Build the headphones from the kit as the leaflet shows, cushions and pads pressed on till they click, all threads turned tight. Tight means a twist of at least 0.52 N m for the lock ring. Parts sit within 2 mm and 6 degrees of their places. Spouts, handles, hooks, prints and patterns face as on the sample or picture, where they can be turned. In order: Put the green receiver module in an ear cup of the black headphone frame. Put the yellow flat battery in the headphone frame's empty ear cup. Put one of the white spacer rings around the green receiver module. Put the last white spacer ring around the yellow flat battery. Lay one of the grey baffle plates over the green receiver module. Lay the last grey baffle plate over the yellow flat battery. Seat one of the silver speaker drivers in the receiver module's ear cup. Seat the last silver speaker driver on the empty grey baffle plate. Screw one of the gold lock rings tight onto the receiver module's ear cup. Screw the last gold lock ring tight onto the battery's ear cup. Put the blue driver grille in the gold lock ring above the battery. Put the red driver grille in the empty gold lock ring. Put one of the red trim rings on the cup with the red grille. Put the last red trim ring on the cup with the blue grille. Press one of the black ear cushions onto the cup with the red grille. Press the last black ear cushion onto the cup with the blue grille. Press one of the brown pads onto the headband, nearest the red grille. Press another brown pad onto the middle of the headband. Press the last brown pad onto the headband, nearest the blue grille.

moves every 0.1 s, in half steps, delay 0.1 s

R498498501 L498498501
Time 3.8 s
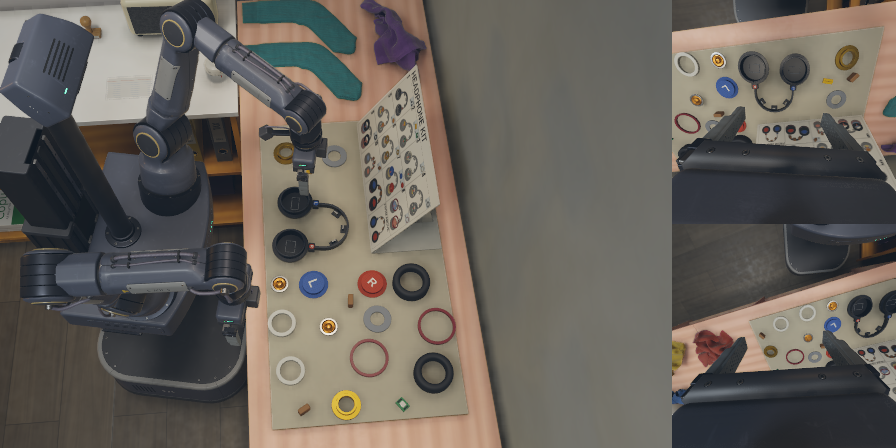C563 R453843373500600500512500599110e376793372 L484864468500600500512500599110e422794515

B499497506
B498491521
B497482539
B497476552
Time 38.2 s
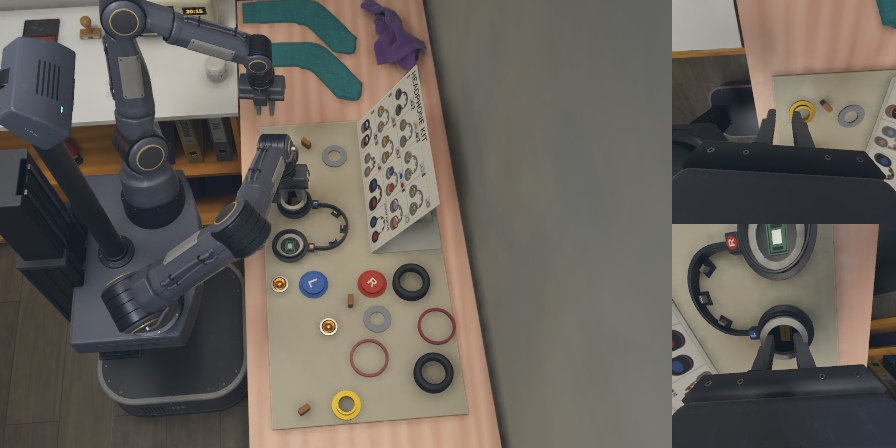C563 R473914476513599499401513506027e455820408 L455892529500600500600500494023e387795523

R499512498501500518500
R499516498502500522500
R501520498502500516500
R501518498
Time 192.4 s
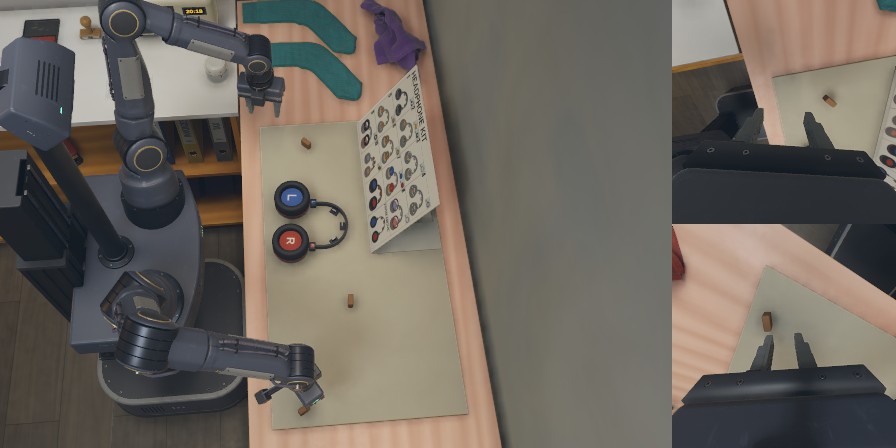C563 R483910346501600501440499580029e418806346 L455892528500600500598500482057e387795522

R500502465
R501500487
hold
hold
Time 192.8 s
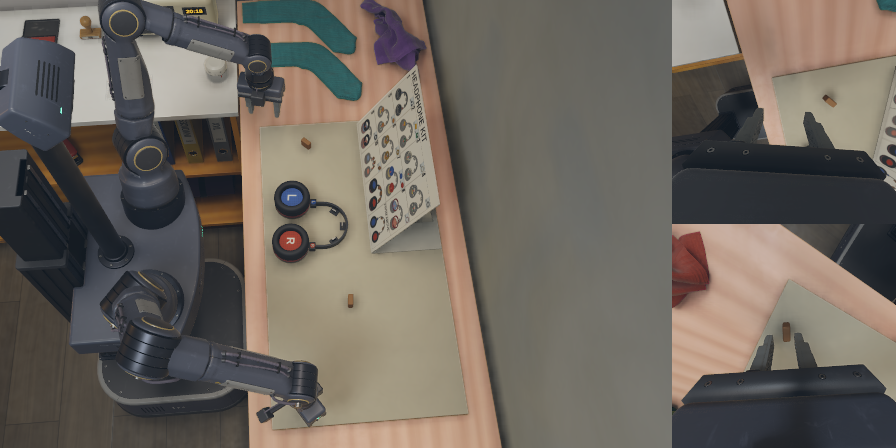C563 R483910341500600500439500579029e419807345 L454892529500600500598500482057e387795522

hold
hold
R499498502
R499498504
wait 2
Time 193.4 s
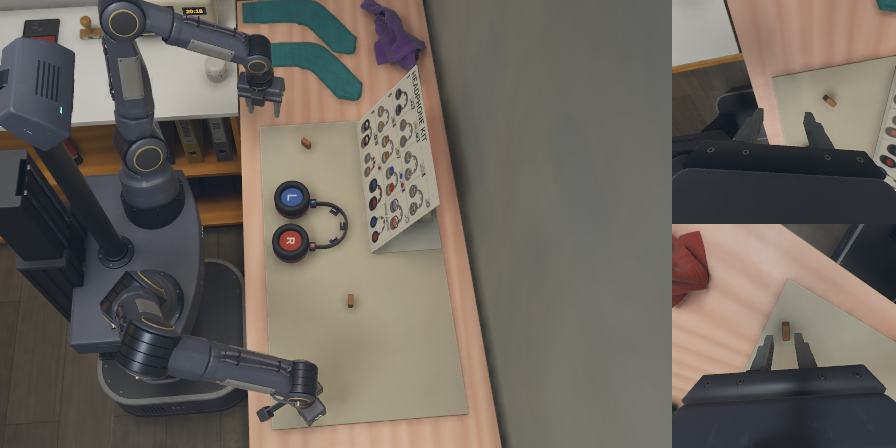C563 R483910341500600500439500579029e419807345 L454892529500600500598500482057e387795522

hold
R497520503500504500500
R498540507500508500500
R499544504500508500500
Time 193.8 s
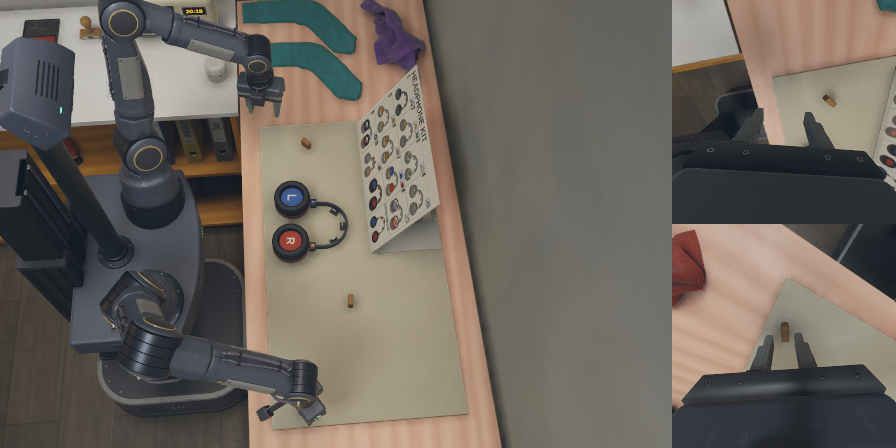C563 R483914342500600500441500581029e421808344 L454892529500600500598500482057e387795522

R499530502
R498514501
hold
hold
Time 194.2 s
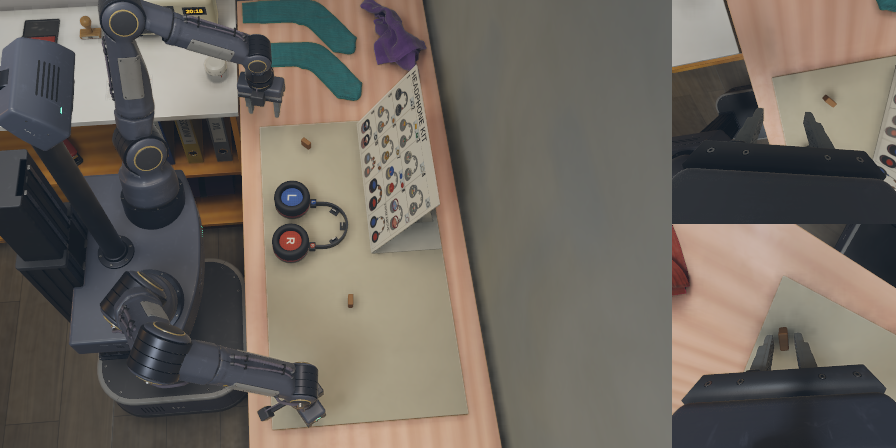C563 R483918342500600500443500582029e423810343 L454892529500600500598500482057e387795522

R498498499500500500479
hold
R498498501
hold
hold
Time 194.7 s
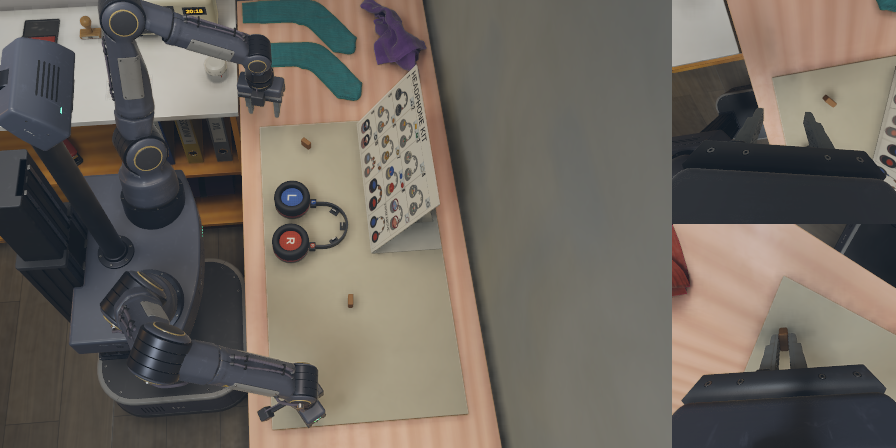C563 R483918342499600500443500582012e423810343 L455892529500600500598500482057e387795522

hold
hold
R498498501499500498492
hold
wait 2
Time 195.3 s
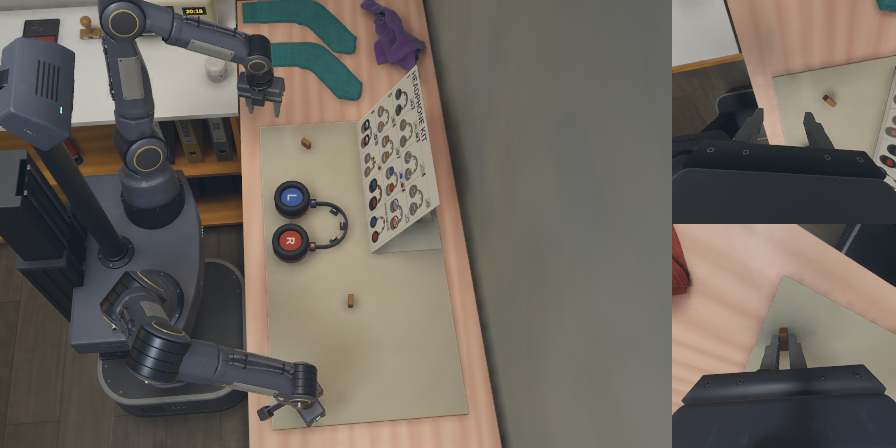C563 R483918342500600500443500582012e422809343 L454892529500600500598500482057e387795522

hold
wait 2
R500492515
R503486534
R509486568
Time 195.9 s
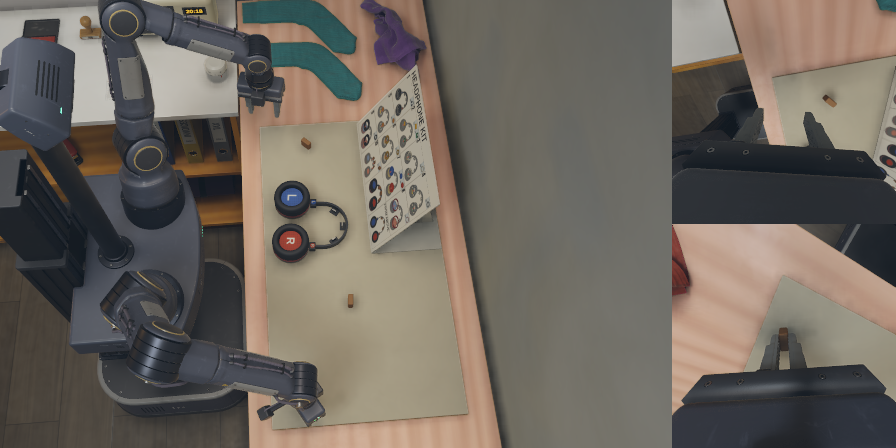C563 R483917344500600500443500582012e423809344 L455892528500600500598500482057e387795522

R513488598
R516490614
R515490618
R516490622502500499500e537506529
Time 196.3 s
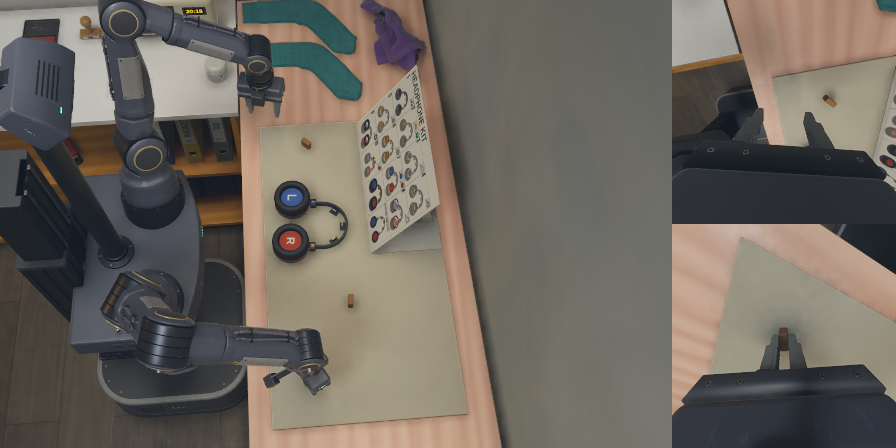C563 R487915365500600499443501582012e428808351 L455892529500600500598500482057e387795522

R515492620
R516492624
R518490624
R518490622
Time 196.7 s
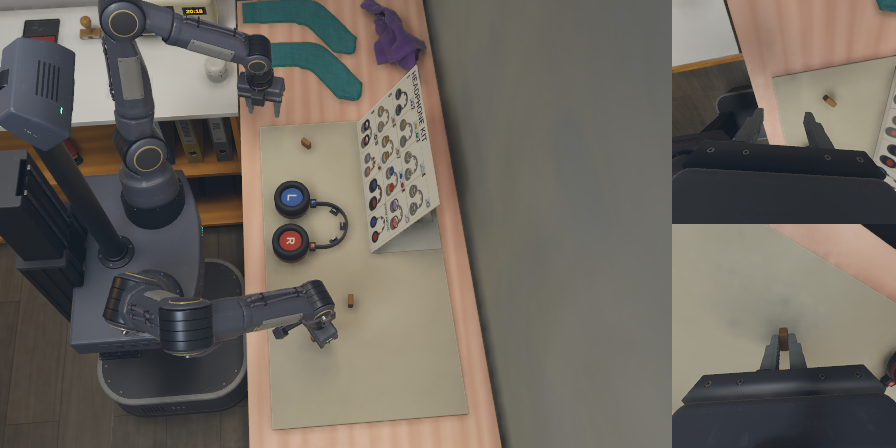C563 R491914391500600500443500582012e438809359 L455892529500600500598500482057e387795522

R516490624
R516490622500502500500
R517490620
R516490624e547526570
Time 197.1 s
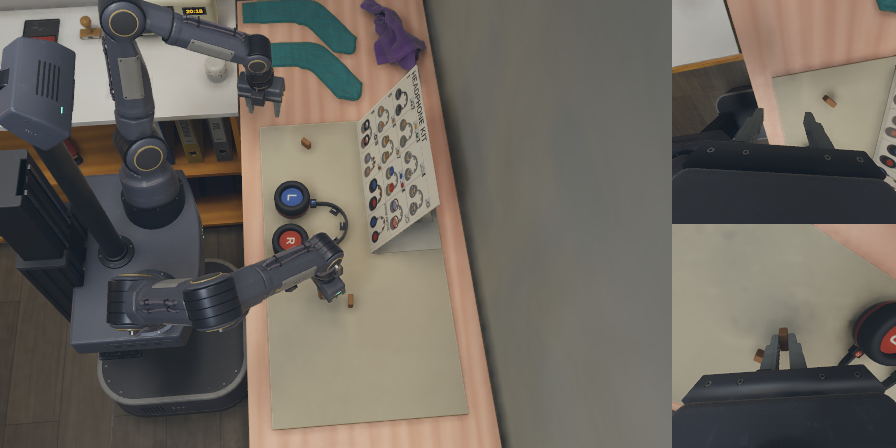C563 R495912417500600499444500583012e448813373 L454892529500600500598500482057e387795522

R515490620
R516490614
R514494602
R509502570
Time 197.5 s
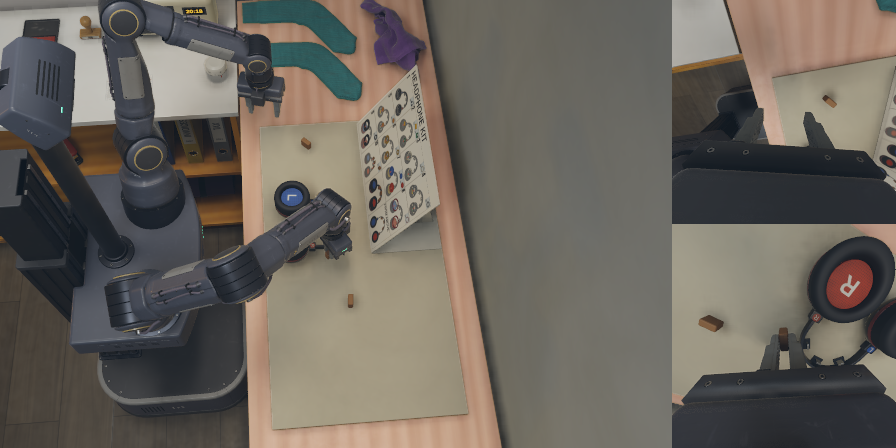C563 R499910442500600499444500583012e455818389 L455893529500600500598500482057e387795522

R506510542
R502508516
hold
hold
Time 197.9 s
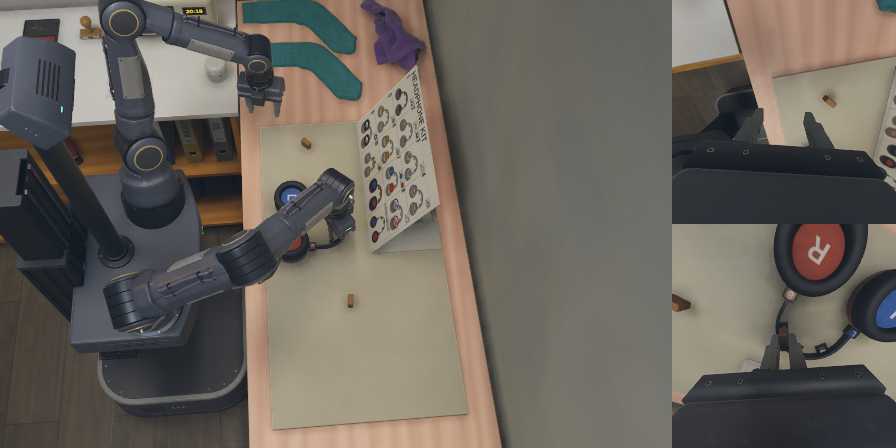C563 R500912451500600500444500583012e457821393 L454893529500600500598500482057e387795522

hold
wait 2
R496498495
hold
hold
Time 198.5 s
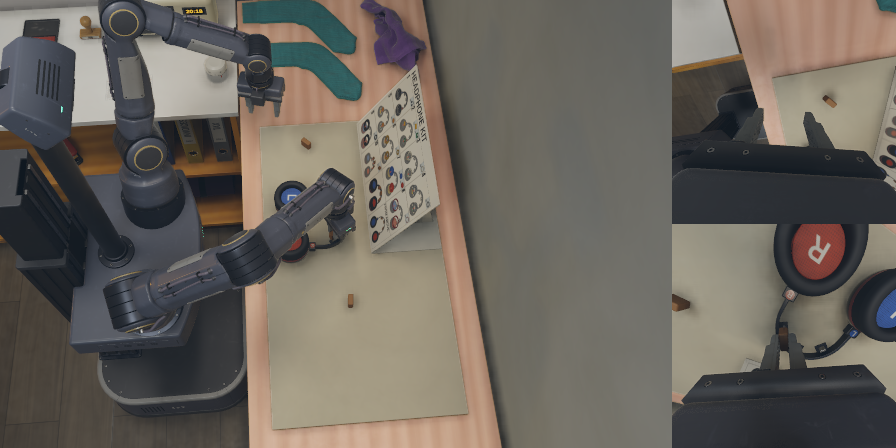C563 R500911450500600500444500583012e457820393 L454893529500600500598500482057e387795522

hold
R498506501
R496512501500498500500
R496512499
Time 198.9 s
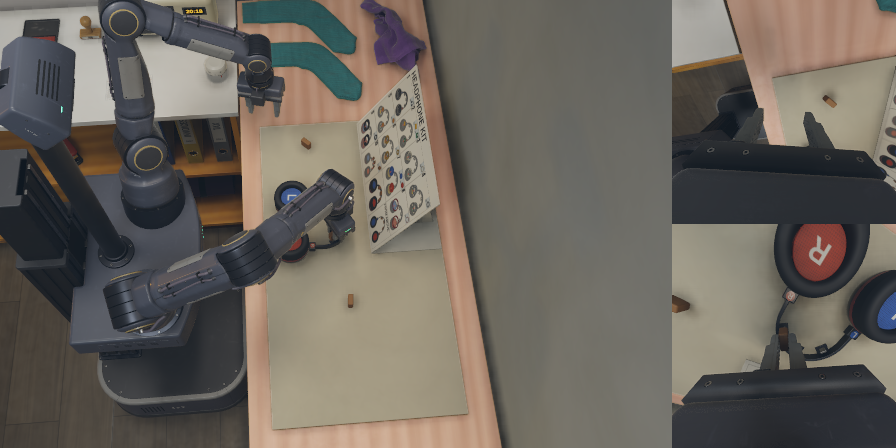C563 R500913450500600500443500582012e457821393 L454893529500600500598500482057e387795522

R496508499
R498506499
R498504499
R499504498500494500500
